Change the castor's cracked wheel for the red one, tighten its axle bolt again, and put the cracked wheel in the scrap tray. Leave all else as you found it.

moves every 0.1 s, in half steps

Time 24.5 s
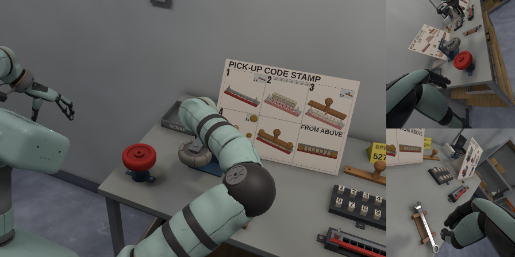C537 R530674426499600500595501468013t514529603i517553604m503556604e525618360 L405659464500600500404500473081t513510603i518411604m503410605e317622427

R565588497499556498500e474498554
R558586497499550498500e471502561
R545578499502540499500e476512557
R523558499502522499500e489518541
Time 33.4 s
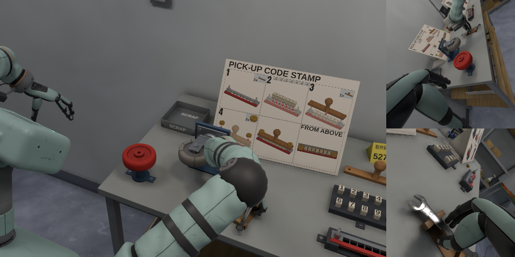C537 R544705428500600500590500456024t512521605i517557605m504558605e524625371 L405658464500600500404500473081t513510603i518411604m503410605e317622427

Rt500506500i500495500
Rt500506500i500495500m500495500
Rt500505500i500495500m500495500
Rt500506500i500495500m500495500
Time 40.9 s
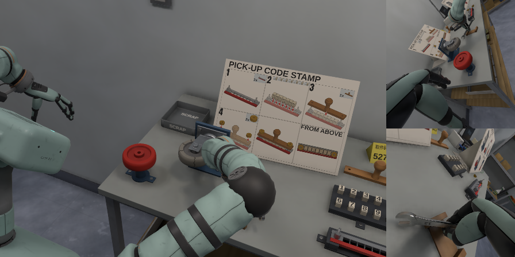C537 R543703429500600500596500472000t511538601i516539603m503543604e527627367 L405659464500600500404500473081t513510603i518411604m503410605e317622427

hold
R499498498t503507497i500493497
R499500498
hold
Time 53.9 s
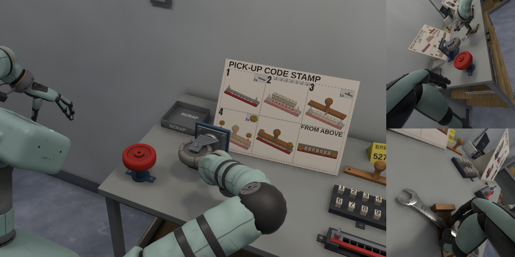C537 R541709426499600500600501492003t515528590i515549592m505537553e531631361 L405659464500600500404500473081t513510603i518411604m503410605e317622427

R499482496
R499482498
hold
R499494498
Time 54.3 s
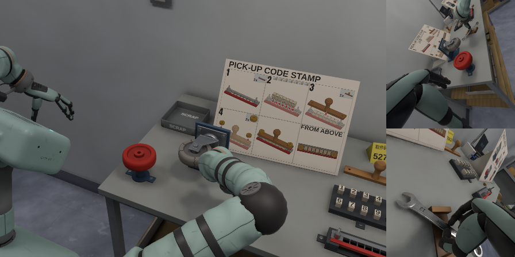C537 R541706426499600500600501492003t515528591i515549592m505537553e531630360 L405658464500600500404500473081t513510603i518411604m503410605e317622427

hold
hold
R501490502
R501484504
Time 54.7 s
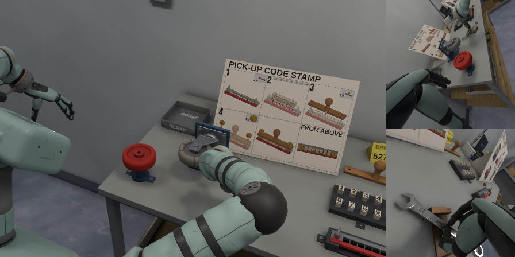C537 R542705426499600500600501492003t515528591i515549592m505537553e531629360 L405658464500600500404500473081t513510603i518411604m503410605e317622427

R500482507501498497500
R502482506501500497500
R501486502499510498500
R502492499500518500500
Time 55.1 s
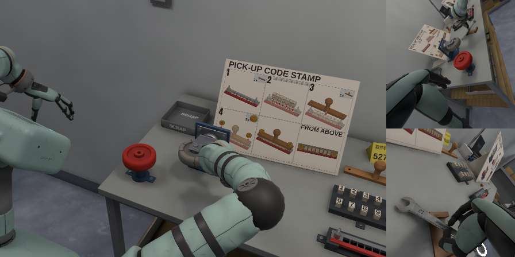C537 R542702427500600500599500488003t515528591i515549592m505537553e530628362 L405658464500600500404500473081t513510603i518411604m503410605e317622427

R502496499500522500500
R501496497500526500500t500505497i501495498
R501496497500528500500
R501496497502528499500
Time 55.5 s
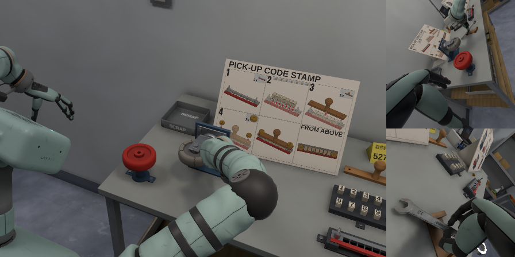C537 R542702427500600500595500468003t515528591i516549592m505537553e528627366 L405659464500600500404500473081t513510603i518411604m503410605e317622427

R501496497499528498500
R501496497499528498500
R501496497500526500500
R499498496500526500500
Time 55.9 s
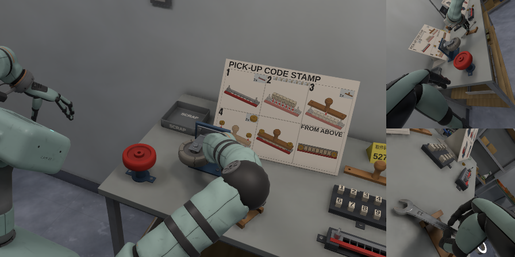C537 R543702427500600500586500449003t515528591i516549592m505537553e525626371 L405659464500600500404500473081t513510603i518411604m503410605e317622427

R499498496500524500500e477490527
R498498494500520500500e471484529
R496500491500512500500e479488519
R494506487e488494511
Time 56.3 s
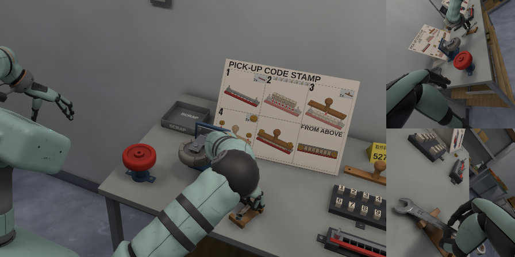C537 R542703426500600500579500439003t515528591i516549592m505537553e520623375 L405659464500600500404500473081t513510603i518411604m503410605e317622427

R494508487e491496508
R492508488e493496507
R492506488e493496507
R492506488e493498507
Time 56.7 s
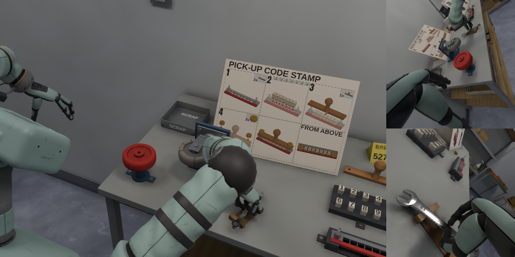C537 R541705424500600500579500439003t515528591i516549592m505537553e519621375 L405658464500600500404500473081t513510603i518411604m503410605e317622426

R494504492
hold
hold
hold
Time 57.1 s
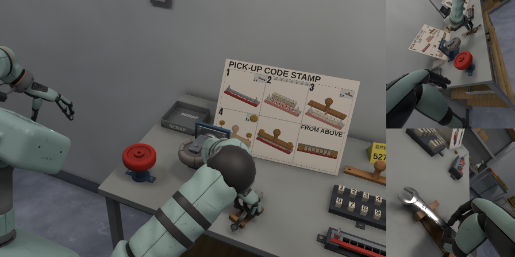C537 R540706423500600499579500439003t515528591i516549592m505537553e518621375 L405659464500600500404500473081t513510603i518411604m503410605e317622427

Rt500504499i500496498
Rt500501499i500499499
Rt500499500i500501500
Rt500499500i500502500
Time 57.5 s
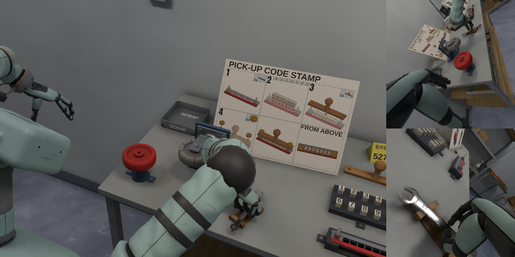C537 R540706423500600499579500439004t515527591i515549592m505537553e518621375 L405659464500600500404500473081t513510603i518411604m503410605e317622427

Rt500498500i500503500
Rt500494500i500507500m500499503
Rt500494501i499507500m500499506
Rt500496500m500499506
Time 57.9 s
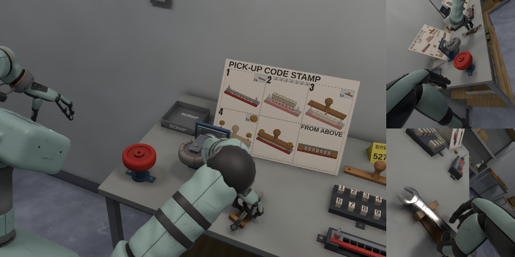C537 R540706423500600499579500439012t515522591i515556592m505536557e518621375 L405659464500600500404500473081t513510603i518411604m503410605e317622427

Rm500500505
Rm500500504
hold
hold
R499496498
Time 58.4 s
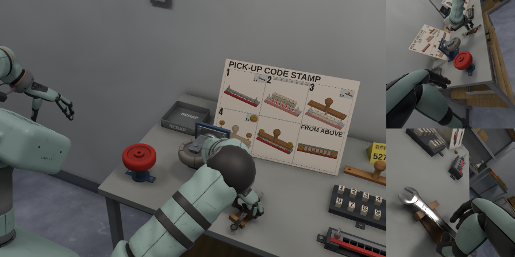C537 R540706423500600499579500439013t515521591i514558592m505536562e518621375 L405659464500600500404500473081t513510603i518411604m503410605e317622427

R499486498
R500478500
R504472507502496499500e504500495
R509468513502490499500e512508492
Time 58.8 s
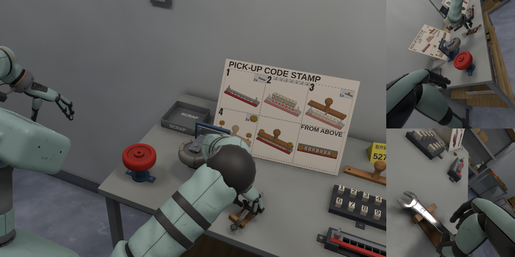C537 R541702424500600500580500440013t515521591i514558592m505536562e518620374 L405658464500600500404500473081t513510603i518411604m503410605e317622427

R511472512500490500500e513512494
R510480510500492500500e511512498
R504486507
hold
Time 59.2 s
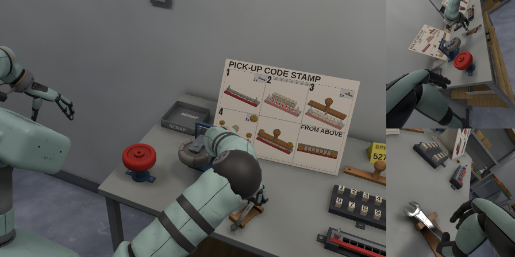C537 R542698427500600500583500445013t515521591i514558592m505536562e520621372 L405658464500600500404500473081t513510603i518411604m503410605e317622427

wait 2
R501498497
Rt500498503i499503504m500500504
Rt500490510i500513511m499505519
Rt501478513i501524512m498524537
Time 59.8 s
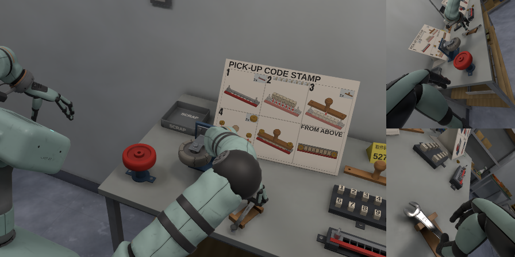C537 R543698427500600500583500445019t515518595i513563598m505536569e521621372 L405659464500600500404500473081t513510603i518411604m503410605e317622427

Rt501475509i502524507m498544536
Rt499479503i504517501m499543522
Rt498489500m500531506
Rt498495499m500516500
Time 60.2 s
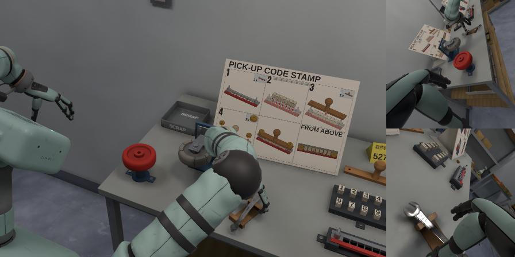C537 R543698427500600500583500445081t514491604i517589604m503582606e521621372 L405659464500600500404500473081t513510603i518411604m503410605e317622427

hold
hold
R499502498t499506501i500498501m500497500
R499506498t499512501i500492501m500490500
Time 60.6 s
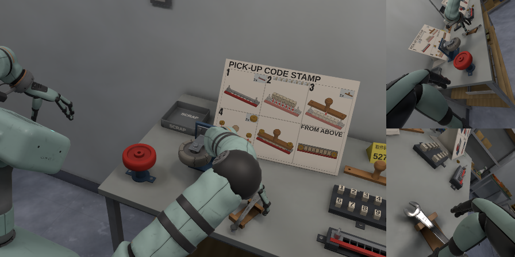C537 R542698427500600500583500445081t513491604i518589604m503589605e521621372 L405658464500600500404500473081t513510603i518411604m503410605e317622427

R501508497t500515501i500489501m500487500
R499508496t500512500i500488500m500488500
R498508497t500511500i500489500m500488500
R499508498t500513500i500489500m500488500
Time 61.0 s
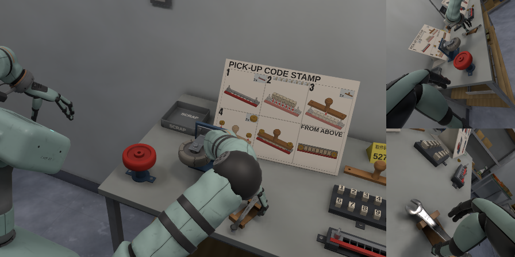C537 R542701427500600500583500445054t513508605i518574605m503573605e521622373 L405659464500600500404500473081t513510603i518411604m503410605e317622427

R501508497t500514500i500489500m500488500
R501508497i500489500m500488500
R499508496t500503500m500495500
R498508497t500503500i500494500m500495500
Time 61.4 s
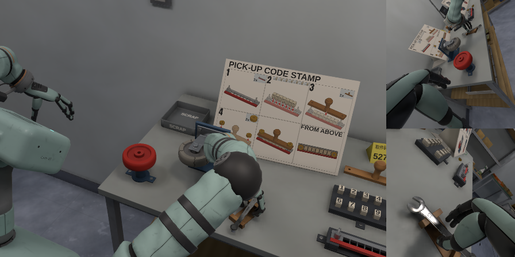C537 R543703427500600500583500445028t513520605i518561606m503560605e521623374 L405659464500600500404500473081t513510603i518411604m503410605e317622427

Rt500503499i500497499m500499499
Rt501516495i500490497m500494498
Rt500504499i500497499m500499500
Rt501511497i500492498m500496499
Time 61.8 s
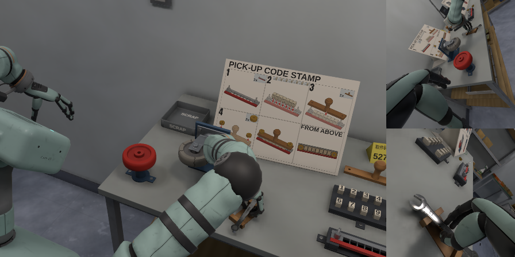C537 R542704427500600500583500445013t513529602i518553604m503556604e521624374 L405659464500600500404500473081t513510603i518411604m503410605e317622427

Rt501508498i500493499
Rt501506498i500495499
Rt500504499m500498500
Rt500503499
hold
Ri500496499
Rt500503500
hold
Rm500500501
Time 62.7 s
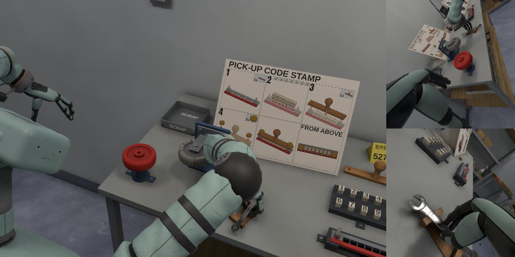C537 R542704427500600500583500445010t513530603i518552604m503553604e521624374 L405659464500600500404500473081t513510603i518411604m503410605e317622427

Rt501505498i499495499m500499500
Rt501510496i499492498m500497499
hold
R501492497t501510497i500491497m501496499
R501486497
Rt501507498i500493498
